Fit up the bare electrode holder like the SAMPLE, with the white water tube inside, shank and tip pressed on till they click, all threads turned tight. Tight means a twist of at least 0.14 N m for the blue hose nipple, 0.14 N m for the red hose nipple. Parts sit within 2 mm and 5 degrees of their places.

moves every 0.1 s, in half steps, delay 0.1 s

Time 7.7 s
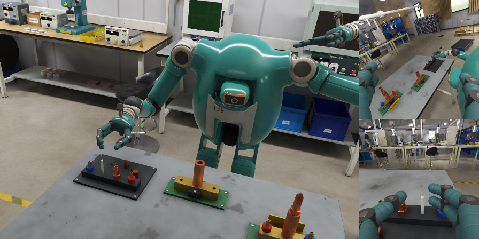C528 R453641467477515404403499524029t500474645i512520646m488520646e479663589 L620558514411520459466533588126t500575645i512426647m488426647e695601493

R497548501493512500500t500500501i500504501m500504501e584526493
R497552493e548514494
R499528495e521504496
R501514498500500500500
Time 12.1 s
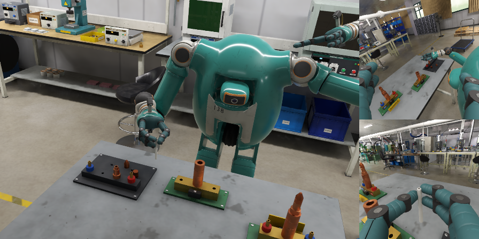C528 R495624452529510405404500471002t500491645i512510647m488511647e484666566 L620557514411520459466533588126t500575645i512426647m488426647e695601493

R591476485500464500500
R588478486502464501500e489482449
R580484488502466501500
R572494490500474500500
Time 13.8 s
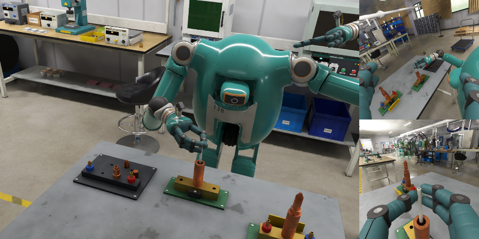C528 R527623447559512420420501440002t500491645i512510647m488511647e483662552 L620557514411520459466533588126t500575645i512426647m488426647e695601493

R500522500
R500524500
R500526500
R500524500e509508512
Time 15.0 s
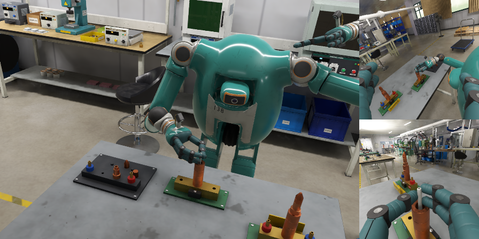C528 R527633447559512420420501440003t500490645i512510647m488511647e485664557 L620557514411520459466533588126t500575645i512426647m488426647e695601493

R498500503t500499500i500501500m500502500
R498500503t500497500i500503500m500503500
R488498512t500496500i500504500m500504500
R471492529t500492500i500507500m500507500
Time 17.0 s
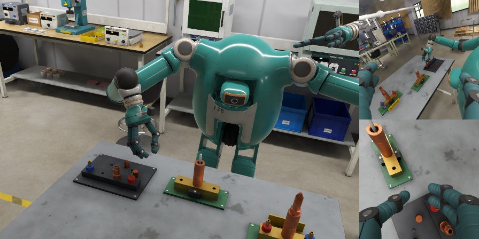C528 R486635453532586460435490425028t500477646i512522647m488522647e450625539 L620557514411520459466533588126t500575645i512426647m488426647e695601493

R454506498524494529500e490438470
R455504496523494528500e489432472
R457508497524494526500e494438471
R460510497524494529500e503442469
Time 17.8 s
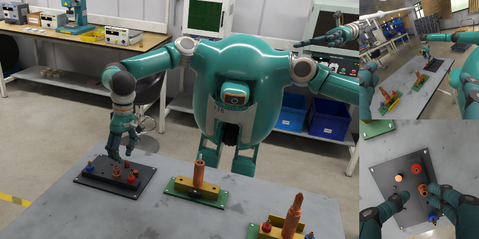C528 R466640453498600493445493417028t500477646i512522647m488522647e449602527 L620557514411520459466533588126t500575645i512426647m488426647e695601493

R475536503
R489518503
R497506501
hold
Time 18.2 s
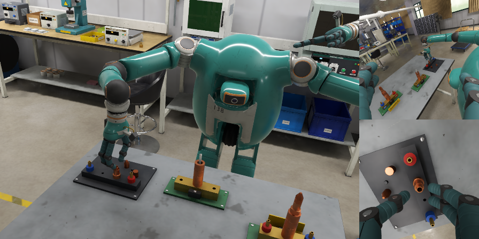C528 R462646453496600494445493417028t500477646i512522647m488522647e448601528 L620557514411520459466533588126t500575645i512426647m488426647e695601493

hold
R504516498
R507532497499500497500
R505538499
R501528498
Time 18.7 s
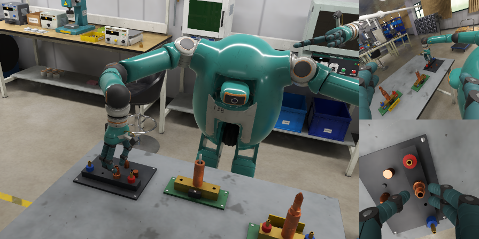C528 R462650453497600494445493417028t500477646i512522647m488522647e448603528 L620558514411520459466533588126t500575645i512426647m488426647e695601493

R500518500
hold
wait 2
Rt500506500i500494500m500494500
hold
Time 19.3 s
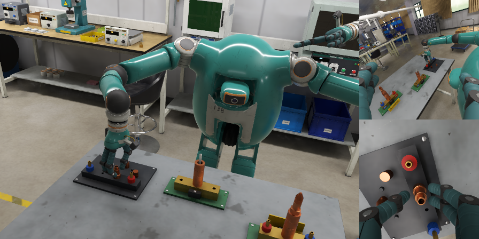C528 R463653452497600494445493417028t500477646i512522647m488522647e448604528 L620557514411520459466533588126t500575645i512426647m488426647e695601493

Ri500494500m500494500
Rt500506500i500494500m500494500
Rt500505500i500494500m500494500
Rt500505500i500494500m500494500
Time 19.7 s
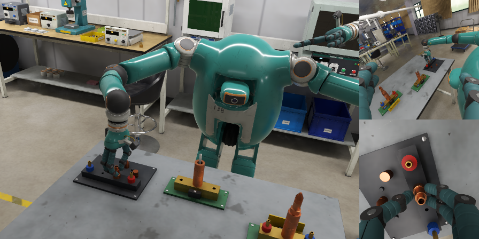C528 R463653452497600494445493417014t500484646i512515647m488515647e448604528 L620557514411520459466533588126t500575645i512426647m488426647e695601493

Rt500501500i500494500m500499500
Rt500505498i500496498m500496498
Rt500512495i500492496m500490496
Rt500515493i500491495m500488495
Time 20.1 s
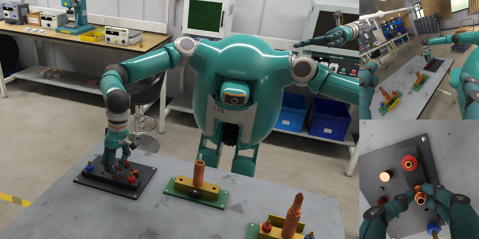C528 R463653452497600494445493417011t500485646i512511648m488514647e448604528 L620557514411520459466533588126t500575645i512426647m488426647e695601493

R500486500
R500458500
R508434498i500492497m500488495
R520426498500502500500t500513495
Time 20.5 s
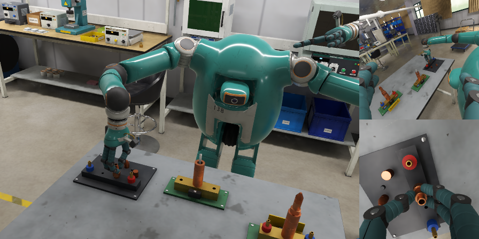C528 R462650452497600494445493417008t500487645i512510646m488513647e448603528 L620557514411520459466533588126t500575645i512426647m488426647e695601493

R540428496500510500500t500514494i500490497m500486495e508462479
R562438494500522500500t500516493i500489496m500485494e512448472
R581448491502530501500t500518491i500488494m500484493e521444466
R589452489502532501500i500488494e528446461
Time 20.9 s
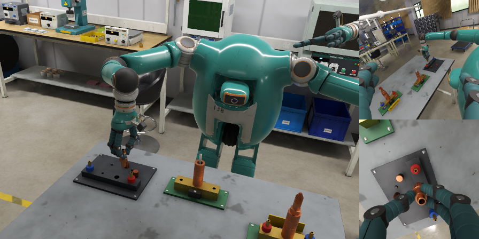C528 R471635452497600494439493421007t500487645i512510647m488513647e450594524 L620557514411520459466533588126t500575645i512426647m488426647e695601493

R593456489500530500500e533448462
R592458491500530500500i500489495e538452460
R592458491500532500500e546452460
R592460491500532500500e550452460
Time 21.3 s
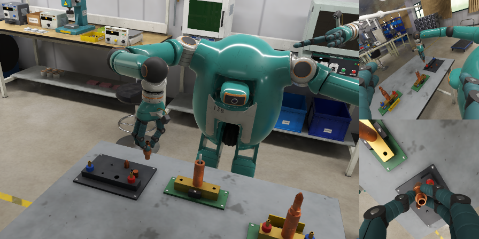C528 R490625450495600495422493437007t500487645i512510646m488513647e457583516 L620557514411520459466533588126t500575645i512426647m488426647e695601493

R593458489500530500500e555456461
R592460488500530500500e559454461
R588460490500530500500e561458465
R584464493500528500500e561468469
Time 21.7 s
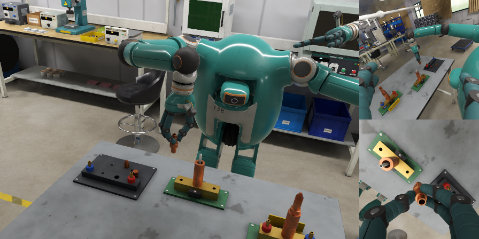C528 R510617448494600497410493457007t500487645i512510646m488513647e469573507 L620558513411520459466533588126t500575645i512426647m488426647e695601493

R572476493498520499500
R558492493498510499500
R538500495
R515500498500500500500
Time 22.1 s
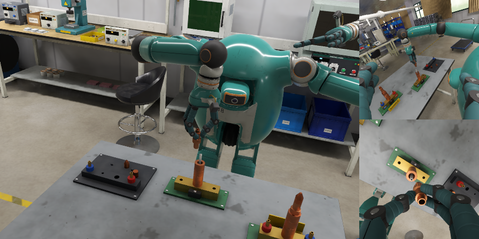C528 R527612446494600498405493471007t500487645i512510646m488513647e481568501 L620558514411520459466533588126t500575645i512426647m488426647e695601493

R503500499
hold
hold
R501508498502500501500
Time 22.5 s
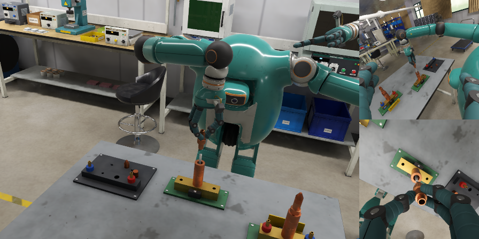C528 R528612446493600498405493471007t500487645i512510646m488513647e482568501 L620557514411520459466533588126t500575645i512426647m488426647e695601493

R504516498503500502500
R505520499503500502500
R503518499
R502514501502500501500
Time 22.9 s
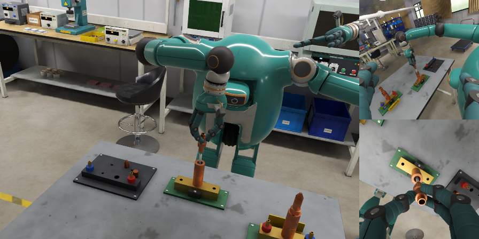C528 R529615446492600500405493471007t500487645i512510646m488513647e483569500 L620557513411520459466533588126t500575645i512426647m488426647e695601493

R500512500
R500514500
R500516500
R500510500
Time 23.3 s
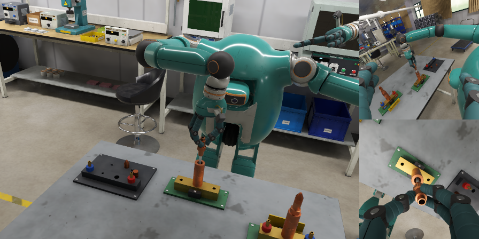C528 R529618446492600500405492471007t500487645i512510646m488513647e483571499 L620557514411520459466533588126t500575645i512426647m488426647e695601493

hold
Rt500517492i500489496m500483493
hold
R500502500
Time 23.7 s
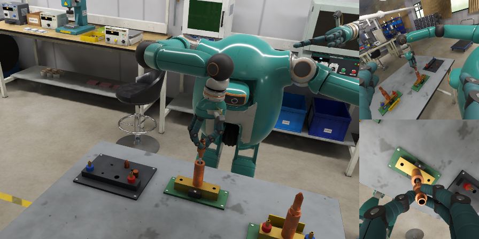C528 R529619446492600500405492471007t500487645i512510646m488513647e483572499 L620557514411520459466533588126t500575645i512426647m488426647e695601493

R502516501
R502530501
R500534500
R500530500
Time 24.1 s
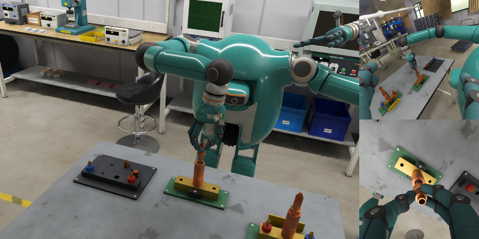C528 R529624446492600500405492471007t500487645i512510646m488513647e482573499 L620557514411520459466533588126t500575645i512426647m488426647e695601493

R500528500
R500526500
R500522500
R500518500
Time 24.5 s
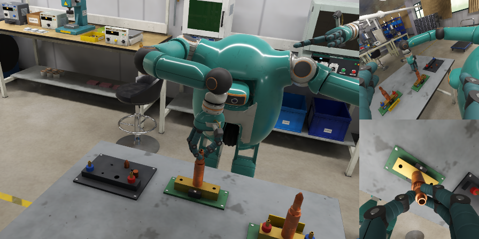C528 R529630446492600500405492471007t500487645i512510646m488513647e482577499 L620557514411520459466533588126t500575645i512426647m488426647e695601493

R500520500
R500526500
hold
R500522500t500517492i500488495m500484494
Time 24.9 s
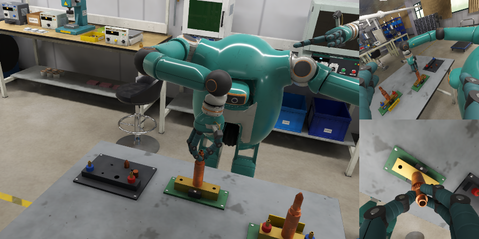C528 R529631446492600500405492471006t500488645i512510646m488513647e482578499 L620557514411520459466533588126t500575645i512426647m488426647e695601493

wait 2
R501514498t500509497i500494498m500492498
R501506498t500499500i500500501m500499500
R501498498t500500499i500500501m500499500
R500492500t500501500i500499500
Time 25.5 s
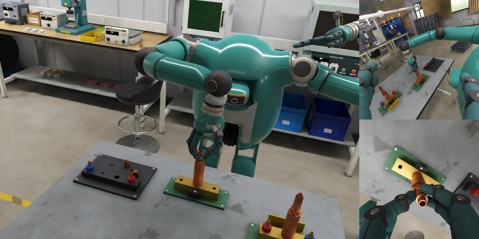C528 R529631446492600500405492471009t500487645i512510646m488515647e482578499 L620558514411520459466533588126t500575645i512426647m488426647e695601493

hold
hold
hold
Rt500503499i500498499m500497499
Rt500499499i500502499m500500499
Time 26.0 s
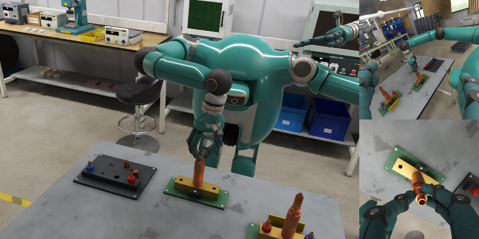C528 R529630446492600500405492471010t500486646i512511647m488515648e482577499 L620557514411520459466533588126t500575645i512426647m488426647e695601493

Rt500489499i500514499m500510499
R500502500t500486499i500517499m500512498
R500502500
R500496500t500496500i500506500m500504500
R500470500t500500501i500500501
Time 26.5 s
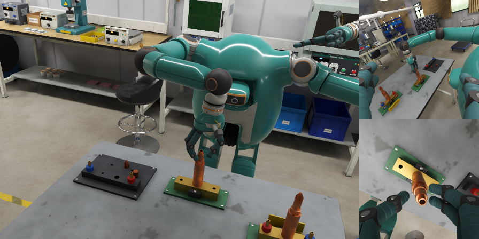C528 R529630446492600500405492471034t500474645i512525646m488525646e482577499 L620557514411520459466533588126t500575645i512426647m488426647e695601493

R496448502m500499501
R477452511501504498500
R450474524501506498500
R425504534500510500500
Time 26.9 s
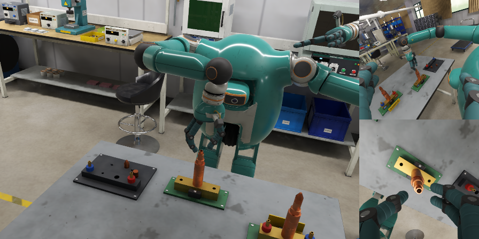C528 R527621447492600500404493472035t500474646i512525647m488525647e480573500 L620557514411520459466533588126t500575645i512426647m488426647e695601493

R415526539500512500500
R411536542500512500500
R411536542498512499500
R411536542498512499500
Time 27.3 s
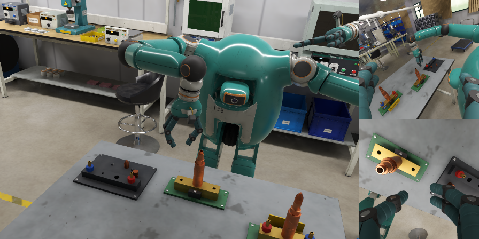C528 R510625454493600501402493479034t500474646i512525647m488525647e465575509 L620557514411520459466533588126t500575645i512426647m488426647e695601493

R410538544500512500500
R410538544500512500500
R411538542500512500500
R415544539500512500500
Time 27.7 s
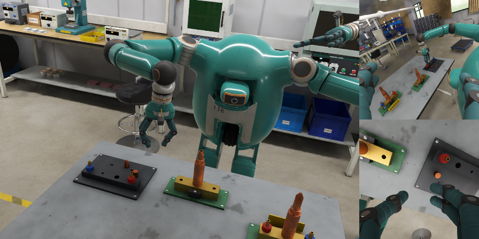C528 R491633463493600500401493488034t500474646i512525647m488525647e450579524 L620557514411520459466533588126t500575645i512426647m488426647e695601493

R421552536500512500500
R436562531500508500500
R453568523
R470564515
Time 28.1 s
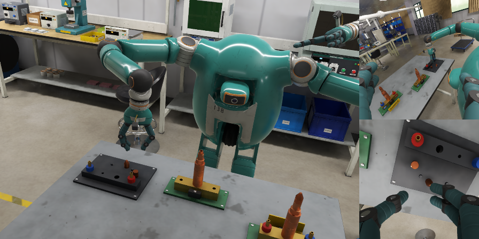C528 R474644471493600500400493496034t500474646i512525647m488525647e442583536 L620557514411520459466533588126t500575645i512426647m488426647e695601493

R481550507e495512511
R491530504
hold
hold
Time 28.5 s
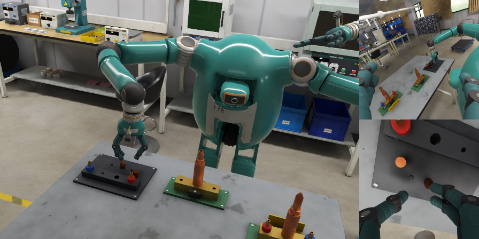C528 R469654473493600500400493496034t500474646i512525647m488525647e440586540 L620557514411520459466533588126t500575645i512426647m488426647e695601493

hold
R479498492498502499500
R457500483
R450500481
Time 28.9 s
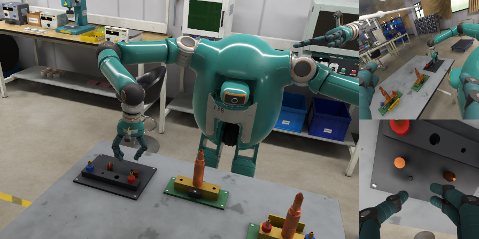C528 R468655473493600500400493497034t500474646i512525647m488525647e440586540 L620557514411520459466533588126t500575645i512426647m488426647e695601493

R460500485498500499500
R477500491
hold
R500500500
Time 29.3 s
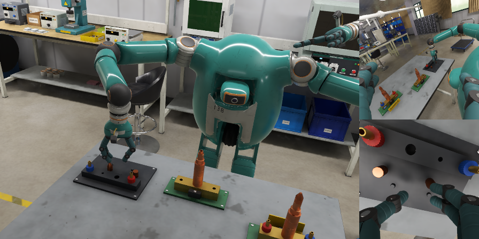C528 R459655469494600499400494497034t500474646i512525647m488525647e440586541 L620557514411520459466533588126t500575645i512426647m488426647e695601493

hold
R498500499
R487500494501500503500
R477502491
R484516492
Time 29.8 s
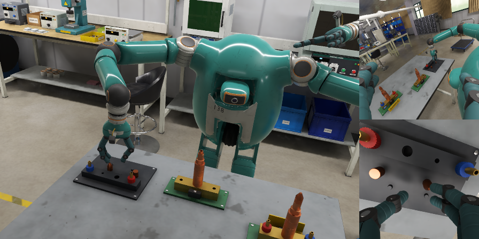C528 R458655469493600499400493497034t500474646i512525647m488525647e440586540 L620557514411520459466533588126t500575645i512426647m488426647e695601493

R493530496
R498536499
R500532500
R502520501
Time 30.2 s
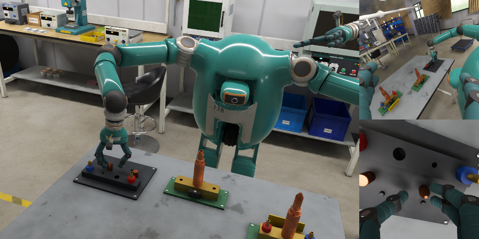C528 R456661468493600499400493497034t500474646i512525647m488525647e441589539 L620557514411520459466533588126t500575645i512426647m488426647e695601493

hold
R500500500
hold
Rt500505500i500495500m500496500
Rm500495500
Rt500506500i500494500m500495500
